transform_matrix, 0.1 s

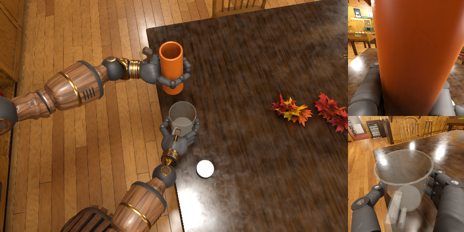R 683 -138 843, 89 31 -34, 33 -94 -1, 88, tips 0 -53 145, 23 52 147, 0 52 147, -23 48 146. L 768 -98 1045, 53 -85 -2, -85 -53 0, 5, tips 0 17 141, 23 -5 142, 0 -6 143, -23 -5 141. Camera 389 -329 1701, 32 25 -91, 56 -83 -2
right matrix: 0.324 0.328 0.887 0.683 0.106 -0.945 0.310 -0.138 0.940 -0.006 -0.341 0.843; gripper: 0.088; thumb: 0.000 -0.053 0.145; index: 0.023 0.052 0.147; middle: 0.000 0.052 0.147; ring: -0.023 0.048 0.146
left matrix: 0.011 -0.847 0.531 0.768 -0.019 -0.531 -0.847 -0.098 1.000 -0.001 -0.022 1.045; gripper: 0.005; thumb: 0.000 0.017 0.141; index: 0.023 -0.005 0.142; middle: 0.000 -0.006 0.143; ring: -0.023 -0.005 0.141

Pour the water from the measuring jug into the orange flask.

right matrix: 0.324 0.328 0.887 0.683 0.107 -0.945 0.310 -0.140 0.940 -0.006 -0.341 0.841; gripper: 0.073; thumb: 0.000 -0.016 0.139; index: 0.023 0.033 0.146; middle: 0.000 0.033 0.146; ring: -0.023 0.027 0.145
left matrix: 0.014 -0.848 0.531 0.768 -0.025 -0.531 -0.847 -0.098 1.000 -0.001 -0.029 1.046; gripper: 0.000; thumb: 0.000 0.003 0.136; index: 0.023 0.001 0.140; middle: 0.000 0.001 0.141; ring: -0.023 0.003 0.138
